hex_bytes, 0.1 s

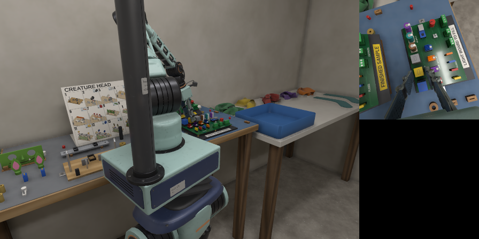R 45 383 1148, 26 95 16, 55 -1 -83, 38. Base. Camera 448, -1 33 94, 100 3 0

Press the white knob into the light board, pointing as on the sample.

8327FD71D8087FF7F2BA2800800800
